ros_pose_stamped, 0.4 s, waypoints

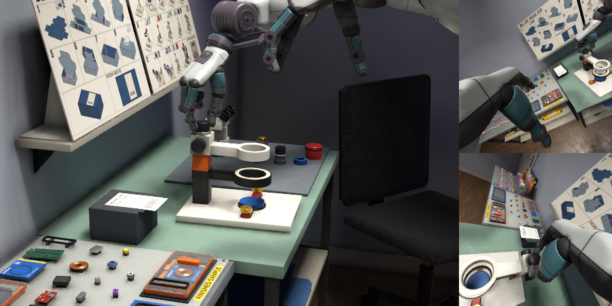R 863 77 213, 0 0 -100, 57 82 0, 19, tips 21 31 153, 23 85 155, 9 56 87. L 567 445 426, 0 0 -100, -100 0 0, 119, tips 22 14 152, 30 -130 154, 6 -130 154. Base. Camera 435 1716 662, 21 -93 -30, -98 -22 1
right_pose: {position: {x: 0.8630, y: 0.0768, z: 0.2133}, orientation: {x: 0.298, y: 0.955, z: 0.001, w: 0.000}}
right_gripper: {position: 0.0185}
right_thumb: {thumb_x: 0.0209, thumb_y: 0.0312, thumb_z: 0.1532}
right_index: {index_x: 0.0231, index_y: 0.0846, index_z: 0.1545}
right_middle: {middle_x: 0.0087, middle_y: 0.0556, middle_z: 0.0873}
left_pose: {position: {x: 0.5670, y: 0.4445, z: 0.4263}, orientation: {x: 0.707, y: -0.708, z: 0.001, w: 0.000}}
left_gripper: {position: 0.1190}
left_thumb: {thumb_x: 0.0215, thumb_y: 0.0136, thumb_z: 0.1519}
left_index: {index_x: 0.0299, index_y: -0.1296, index_z: 0.1536}
left_middle: {middle_x: 0.0058, middle_y: -0.1301, middle_z: 0.1545}
base: {forward: 0.0000, left: 0.0000, turn_left: 0.000}

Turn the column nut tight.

right_pose: {position: {x: 0.8631, y: 0.0768, z: 0.2130}, orientation: {x: 0.298, y: 0.954, z: 0.000, w: 0.000}}
right_gripper: {position: 0.0091}
right_thumb: {thumb_x: -0.0001, thumb_y: 0.0388, thumb_z: 0.1532}
right_index: {index_x: 0.0430, index_y: 0.0775, index_z: 0.1546}
right_middle: {middle_x: 0.0087, middle_y: 0.0555, middle_z: 0.0874}
left_pose: {position: {x: 0.5669, y: 0.4446, z: 0.4262}, orientation: {x: 0.707, y: -0.708, z: 0.001, w: 0.000}}
